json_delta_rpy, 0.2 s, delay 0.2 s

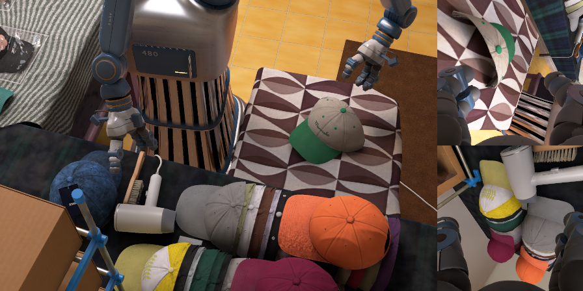R 573 11 978, 57 25 -78, -81 31 -49, 115, tips 0 -72 116, 15 70 117, -15 70 117. L 118 560 804, 65 -45 -62, 32 -57 75, 79, tips 0 52 116, 15 -50 118, -15 -50 118. Camera 1292 358 2216, -53 -10 -84, -15 99 -2

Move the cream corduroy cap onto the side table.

{"left": {"grip": 0.70}}
